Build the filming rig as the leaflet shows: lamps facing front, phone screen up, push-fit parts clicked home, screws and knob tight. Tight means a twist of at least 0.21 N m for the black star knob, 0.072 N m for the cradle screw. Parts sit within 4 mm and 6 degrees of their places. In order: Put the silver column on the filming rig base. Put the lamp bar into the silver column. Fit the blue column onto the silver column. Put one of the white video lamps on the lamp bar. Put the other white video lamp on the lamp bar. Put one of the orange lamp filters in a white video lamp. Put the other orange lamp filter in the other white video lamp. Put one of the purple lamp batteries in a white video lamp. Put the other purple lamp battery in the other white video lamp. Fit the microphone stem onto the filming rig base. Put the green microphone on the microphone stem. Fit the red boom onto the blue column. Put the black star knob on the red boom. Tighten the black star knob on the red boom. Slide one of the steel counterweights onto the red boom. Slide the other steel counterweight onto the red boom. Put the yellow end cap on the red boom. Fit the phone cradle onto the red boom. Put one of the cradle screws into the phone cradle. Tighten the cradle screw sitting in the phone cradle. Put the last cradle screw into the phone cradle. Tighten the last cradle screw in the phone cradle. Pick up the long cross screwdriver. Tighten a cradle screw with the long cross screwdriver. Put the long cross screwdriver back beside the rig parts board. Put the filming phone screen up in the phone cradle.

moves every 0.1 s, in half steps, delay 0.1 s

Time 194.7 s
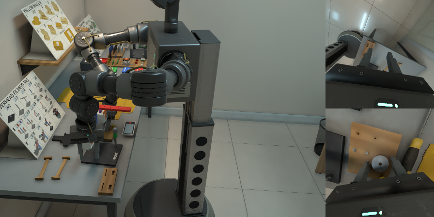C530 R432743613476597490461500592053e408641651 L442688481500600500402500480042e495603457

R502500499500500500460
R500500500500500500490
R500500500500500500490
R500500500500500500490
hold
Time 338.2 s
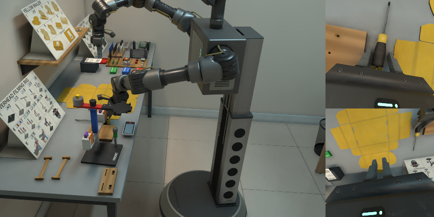C530 R417678698500600500500500400015e473594724 L426747634449586506512500599047e483658578

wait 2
L500490500
L502476499
L504456499500504500500
L509444498499514496500
L522446494497536487500e485446458
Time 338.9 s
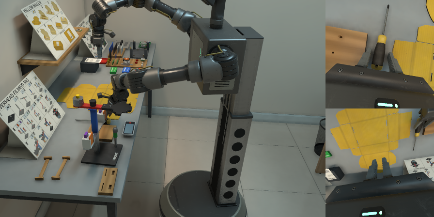C530 R417678698500600500500500400015e473594724 L426741634449586507514500599047e481653575

L536460487493558480519e485442447
L558476479489572475500e488444444
L576484471488578474500
L593490461483578475500
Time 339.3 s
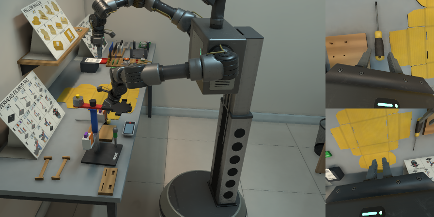C530 R417678698500600500500500400015e473594724 L435734631465592518550501587058e479643565

L605494453480578477500
L604500455477578480500e499460477
L594504456474580483500e497462500
L573508463474578485500e495462525
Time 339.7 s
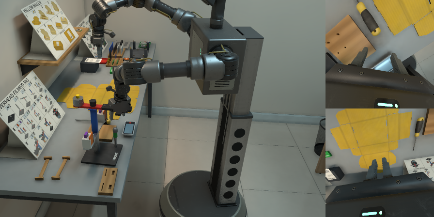C530 R418677698500600500500500400015e473594724 L454733622488598517586501550066e478635559

L557512469472576490500e496472541
L541518475476564494500e496484544
L532524482480552496500
L518522487489530499500
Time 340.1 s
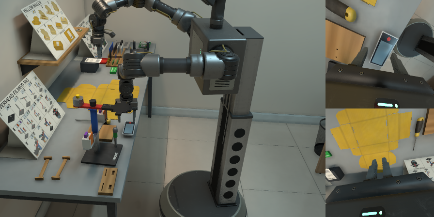C530 R417677698500600500500500400015e473594724 L464736617499600504600501506066e478631566

L509516495
hold
L500504500499500498500
hold
